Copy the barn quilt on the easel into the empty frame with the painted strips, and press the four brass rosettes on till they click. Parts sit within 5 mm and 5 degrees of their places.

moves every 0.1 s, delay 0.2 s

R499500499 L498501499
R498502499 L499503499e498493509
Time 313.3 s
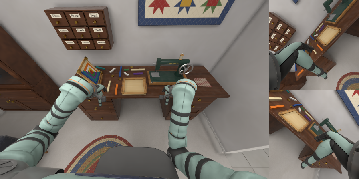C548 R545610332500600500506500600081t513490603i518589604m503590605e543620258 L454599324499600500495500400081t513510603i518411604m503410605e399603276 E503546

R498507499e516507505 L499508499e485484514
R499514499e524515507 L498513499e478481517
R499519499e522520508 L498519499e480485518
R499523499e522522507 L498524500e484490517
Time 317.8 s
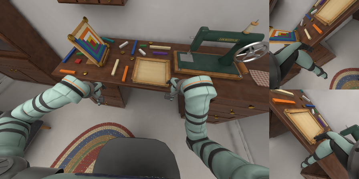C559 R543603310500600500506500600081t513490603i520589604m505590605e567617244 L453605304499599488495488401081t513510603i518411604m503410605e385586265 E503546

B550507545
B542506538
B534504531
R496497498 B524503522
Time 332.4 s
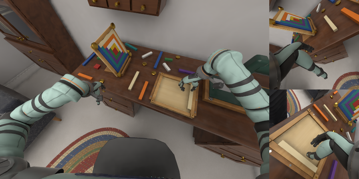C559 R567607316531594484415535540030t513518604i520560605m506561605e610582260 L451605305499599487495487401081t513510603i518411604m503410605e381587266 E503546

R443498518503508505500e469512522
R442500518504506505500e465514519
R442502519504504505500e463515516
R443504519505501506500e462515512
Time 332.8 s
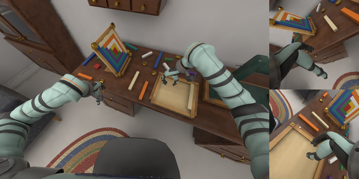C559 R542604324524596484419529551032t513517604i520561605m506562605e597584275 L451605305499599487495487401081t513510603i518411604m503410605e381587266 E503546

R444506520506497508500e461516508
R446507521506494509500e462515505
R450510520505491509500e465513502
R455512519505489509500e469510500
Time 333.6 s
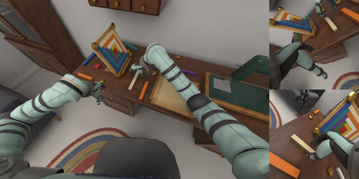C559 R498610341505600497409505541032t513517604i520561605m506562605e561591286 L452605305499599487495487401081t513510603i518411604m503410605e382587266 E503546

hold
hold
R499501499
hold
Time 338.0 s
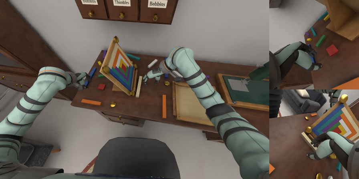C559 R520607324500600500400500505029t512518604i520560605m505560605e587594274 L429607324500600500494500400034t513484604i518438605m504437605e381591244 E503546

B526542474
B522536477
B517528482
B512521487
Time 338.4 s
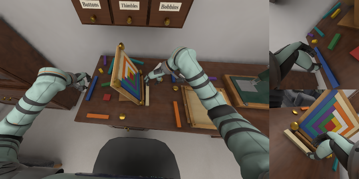C560 R523606321501600499400501505029t512518604i520560605m505560605e591593270 L431607321501600500494500400034t513484604i518438605m504437605e383589242 E503546

B507512492
hold
hold
hold
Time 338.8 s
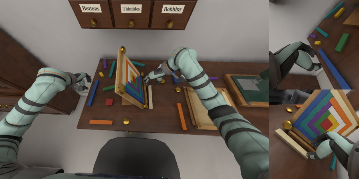C560 R523606321500600500400500505029t512518604i520560605m505560605e590593270 L431607321501600500494500400034t513484604i518438605m504437605e381589244 E503546

hold
hold
hold
hold
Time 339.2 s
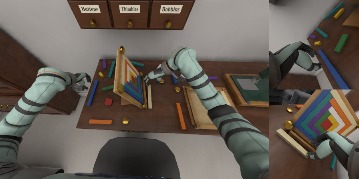C559 R522606322500600500400500505029t512518604i520560605m505560605e588593271 L430607321500600500494500400034t513484604i518438605m504437605e379590245 E503546

hold
R501500497
Re502492506
Re513479510
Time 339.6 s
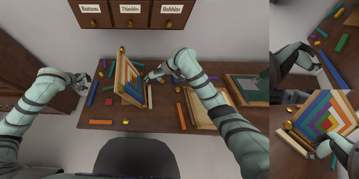C560 R522606322500600500400500505029t512518604i520560605m505560605e588593271 L430607321500600500494500400034t513484604i518438605m504437605e380590245 E503546

Re517472512
Re516470512 L501500498
R501500499e513470511
Re505480509
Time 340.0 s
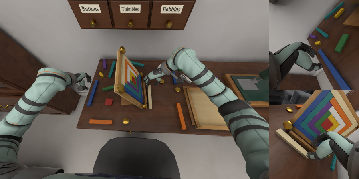C560 R522606321501600500400501505029t512518604i520560605m505560605e595585273 L430607321500600500494500400034t513484604i518438605m504437605e380589245 E503546

hold
hold
hold
R501504498500500502500
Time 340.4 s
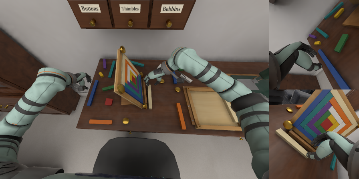C560 R522606321500600500400500505029t512518604i520560605m505560605e601576275 L430607321500600500494500400034t513484604i518438605m504437605e380590245 E503546

R501507498500500504500
R501509498501499507500
R501511498501499510500
R501514498500499509500
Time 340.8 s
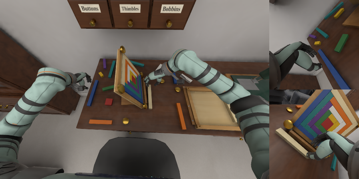C560 R522608321496600500400496505029t512518604i520560605m505560605e601578274 L430607321500600500494500400034t513484604i518438605m504437605e380589245 E503546

R501516498500500506500
R501512498500500504500
R500508498
R500504498501500501500
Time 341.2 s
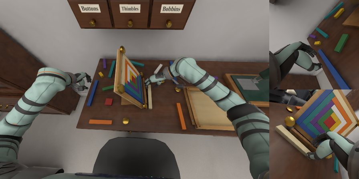C560 R522614321484599500401484504029t512518604i520560605m505560605e601585268 L430606321500600500494500400034t513484604i518438605m504437605e380589245 E503546

hold
hold
hold
R500500499
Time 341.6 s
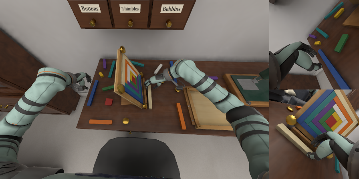C560 R522615321483598501402483504029t512518604i520560605m505560605e601587267 L430607321500600500494500400034t513484604i518438605m504437605e380589245 E503546

hold
R501500498
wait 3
R500504499
R500508500500499500500
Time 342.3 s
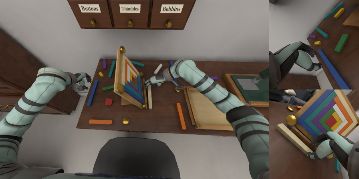C560 R522615321483598501402483504029t512518604i520560605m505560605e601587267 L430607321500600500494500400034t513484604i518438605m504437605e380589245 E503546

R501511500
R501512499
R500510498
R500507498
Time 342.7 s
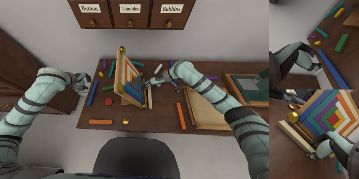C560 R522620321482598500402482503029t512518604i520560605m505560605e600589266 L430607321500600500494500400034t513484604i518438605m504437605e380589245 E503546

hold
Rt500504500i500495500m500497501
Rm500492501
Ri500495500m500497501
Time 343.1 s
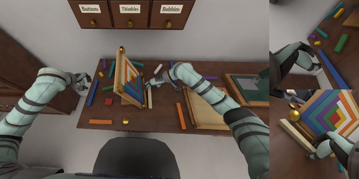C559 R522620322482598501402482503029t512518604i520560605m505559604e600590266 L430607321500600500494500400034t513484604i518438605m504437605e380590246 E503546

Rt500503500i500495500m500495500
Rt500503501i500495500m500495500
Rt500503500
Rt500501500i500499500m500499500
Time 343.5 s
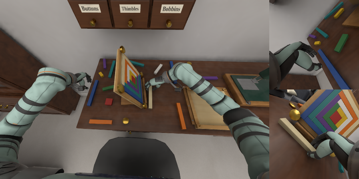C560 R522621322482598501402482503019t513522604i520554605m505554605e600590266 L430607321500600500494500400034t513484604i518438605m504437605e380590245 E503546

Rt501508497i499496498m500497498
Rt501514496i499493498m500495497
Rt501515495i499493497m500494497
Rt501515495i499492497m500493497
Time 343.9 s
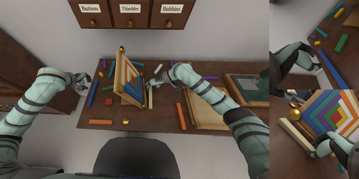C560 R522621321483598500402483503017t513523604i520553605m505552605e600590266 L430606321500600500494500400034t513484604i518438605m504437605e380590245 E503546

Ri499491497
hold
hold
R501493499
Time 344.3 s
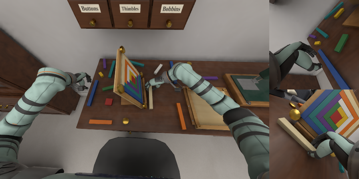C560 R522621321483598500402483503015t513525604i520552605m506552605e600590266 L430606321500600500494500400034t513484604i518438605m504437605e380589245 E503546

R504484498
R515473497500503500500
R527466496500508500500
R540471494500514500500
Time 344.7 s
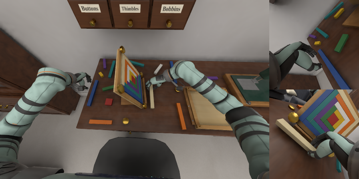C560 R523616321483598501402483503015t512524604i521552605m506552605e601588266 L430607321500600500494500400034t513484604i518438605m504437605e380589245 E503546

R550481493500519500500
R555490492500521500500
R556497492500523500500t503515496i498493498e524491463
R554500492500525499500e520492463
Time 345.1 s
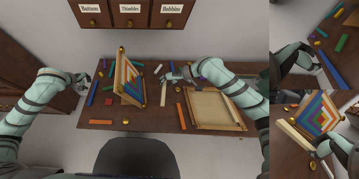C560 R542605319483598505405483526015t512524604i521552605m506552605e615579257 L430606321500600500494500400034t513484604i518438605m504437605e380590245 E503546

R553502491500526499500e517489464
R551503491500526499500e513488466
R550503491500527499500e510487469
R549503490499528500500e507490472
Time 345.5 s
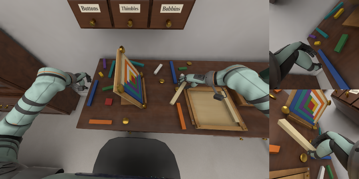C560 R566605316487599511422483560015t513525604i520552605m506552605e627572236 L430606321500600500494500400034t513484604i518438605m504437605e380590245 E503546

R549504490499528500500e504494475
R551505490500527500500e501498477
R553506490500526501500e499502481
R554507491500525501500e498507485
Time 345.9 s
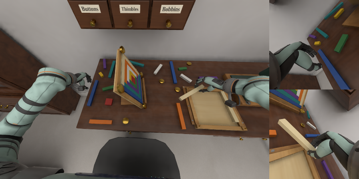C559 R588606313493599514453484587015t513525604i520552605m506552605e632565219 L430607321500600500494500400034t513484604i518438605m504437605e380590246 E503546

R551509492500524501500
R542511494500521500500
R532512495501517500500
R519513496501511500500
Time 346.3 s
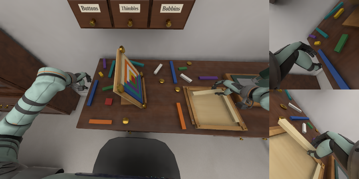C560 R613609311497599517491483598015t513525604i520552605m506552605e630565205 L430606321500600500494500400034t513484604i518438605m504437605e379589246 E503546

R508511497500506500500
R502506498
hold
R499501498
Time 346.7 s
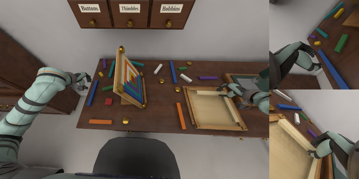C560 R618613310499598517502483598015t513525604i520552605m506552605e629569203 L430606321500600500494500400034t513484604i518438605m504437605e379590246 E503546

hold
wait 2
R500506497500498503500
R500511496500496505500
R501512497
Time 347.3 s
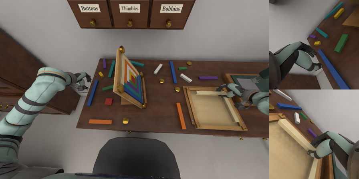C560 R618613310499598517502483598015t513525604i520552605m506552605e629569203 L430606321500600500494500400034t513484604i518438605m504437605e379590246 E503546

R501511498
R501508498
R502506497t500512496i499494498m499495498
Rt500504499i500498499m500498499
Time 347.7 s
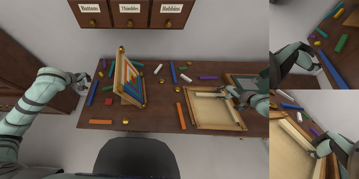C560 R618618310494598517499483598015t513525604i520552605m506552605e629571203 L430606321500600500494500400034t513484604i518438605m504437605e379590246 E503546

Rt500499500i500501500m500501500
Rt500499500i500501500m500501500
Rt500498500i500502500m500502500
Rt500498500i500502500m500503500
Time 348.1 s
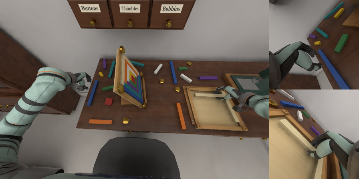C560 R619620310494598517499483598018t514523604i520554605m506553605e629571203 L430606321500600500494500400034t513484604i518438605m504437605e380590246 E503546

Rt500497500i500503500m500503500
Rt500496500
hold
hold
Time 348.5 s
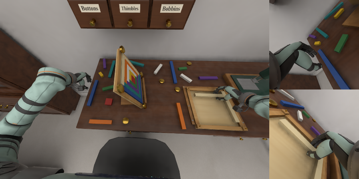C560 R619620310494598517499483599022t514522604i520556605m506556605e629571203 L430606321500600500494500400034t513484604i518438605m504437605e380590246 E503546

R498500498501501500500t500497500
R488499498502504497500
R477498498504506494500
R472496498511505495500
R474495498517502498500t500502500i500501500m500501500
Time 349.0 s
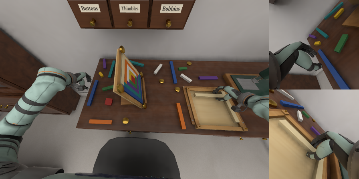C560 R616619310498598519502481598026t513518604i520557605m506556605e626576202 L430606321500600500494500400034t513484604i518438605m504437605e379590246 E503546

R485496501512500500500m500502500
R496499506t499502500
R501501509
R501501509
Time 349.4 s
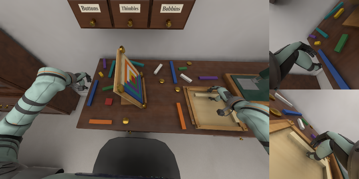C560 R608617311502593535504464593026t514519604i520558605m506557605e620587198 L430606321500600500494500400034t513484604i518438605m504437605e380590246 E503546

R501501506
R501500503
R500499499
R500498496
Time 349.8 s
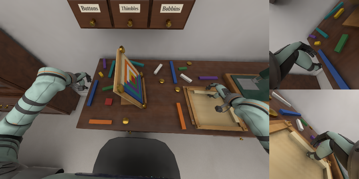C560 R608618315501593535504464593026t513520604i520558605m506558605e620587202 L430606321500600500494500400034t513484604i518438605m504437605e380589246 E503546

R500499496
R500500497
hold
hold
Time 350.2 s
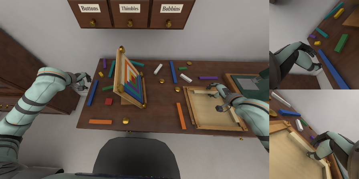C560 R608617314501593536504464593026t513520604i520558605m506558605e620587201 L430606321500600500494500400034t513484604i518438605m504437605e380590246 E503546

R499493498
R497486498500499500500
R489481497498492500500
R479478495496485500500t500497501i500503500m500503501
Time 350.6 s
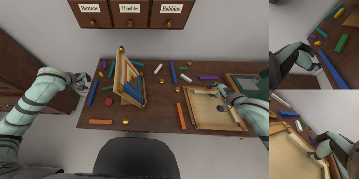C560 R608615314501593536504464593026t513520604i520558605m506558605e621586201 L430606321500600500494500400034t513484604i518438605m504437605e380590246 E503546

R470485491493479499500
R463494487491475499500m500503500
R463499483491475498500t500499500e513464529
R465499479491474497500e509471528
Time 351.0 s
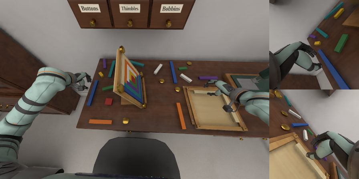C560 R596608312495596527479472594031t512517605i520561605m506561606e628572205 L430606321500600500494500400034t513484604i518438605m504437605e380590246 E503546

R468498476492473497500e506476527
R471498474493473497500e504482524
R473497471494473496500e502490521
R474498470495472496500e500499522
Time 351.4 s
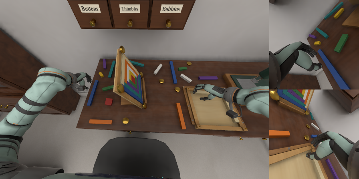C559 R581607303492599512443486581032t512517605i520561605m506562605e633557212 L430607321500600500494500400034t513484604i518438605m504437605e380590246 E503546

R474500470496471496500
R475502470498470497500
R476505472499470498500
R478509475499470498500
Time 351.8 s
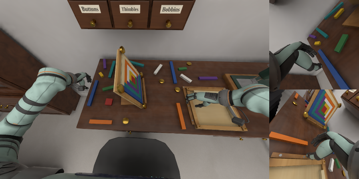C559 R569607291496600503414495550032t512517605i520561605m506562605e634553217 L430607321500600500494500400034t513484604i518438605m504437605e380590246 E503546

R483512481499475498500
R488514486499480499500
R494513491499487499500
R498510495500493499500
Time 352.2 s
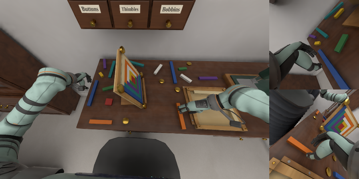C559 R561612282499600500401499511032t512517605i520561605m506562605e633558224 L430607321500600500494500400034t513484604i518438605m504437605e380590246 E503546

R500506498
hold
R501500498
hold
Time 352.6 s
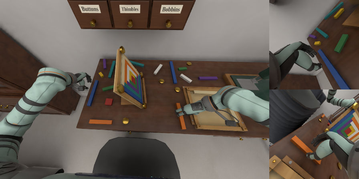C559 R559615281500600500400500501032t512517605i520561605m506562605e632563227 L430607321500600500494500400034t513484604i518438605m504437605e380590246 E503546

hold
hold
hold
R502501498
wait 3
R500504498
